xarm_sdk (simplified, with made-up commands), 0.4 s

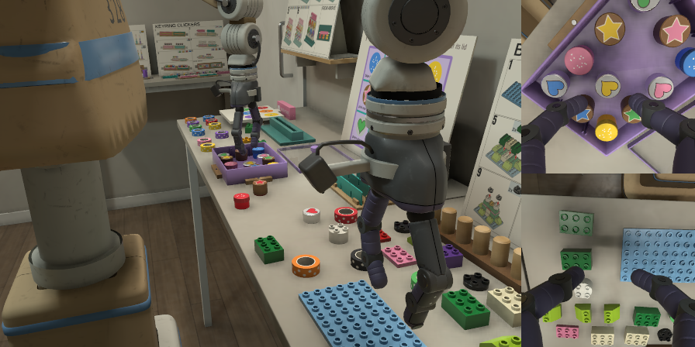R 312 -330 118, 0 0 -100, 0 100 0, 43, tips 0 -30 146, 0 29 146. L 346 369 66, 1 0 -100, 66 75 1, 38, tips 0 27 146, 0 -27 147. Base. Camera 111 -656 363, 23 91 -33, 96 -26 -5
right.set_servo_cartesian([312.0, -330.3, 117.8, 179.9, 0.1, -180.0])
right.set_gripper_position(289)
right.move_thumb(0.0, -30.4, 146.3)
right.move_index(0.0, 29.1, 146.3)
left.set_servo_cartesian([346.3, 369.3, 65.6, 179.7, 0.4, 138.8])
left.set_gripper_position(256)
left.move_thumb(0.0, 27.5, 145.7)
left.move_index(0.0, -27.1, 146.7)
base.move(0.0, 0.0, 0.0)

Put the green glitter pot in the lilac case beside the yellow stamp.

right.set_servo_cartesian([312.1, -330.3, 117.7, 179.9, 0.1, -180.0])
right.set_gripper_position(291)
right.move_thumb(0.0, -29.7, 145.5)
right.move_index(0.0, 29.4, 146.4)
left.set_servo_cartesian([345.7, 368.9, 67.1, 179.9, 0.2, 138.7])
left.set_gripper_position(257)
left.move_thumb(0.0, 26.8, 145.7)
left.move_index(0.0, -27.2, 146.6)
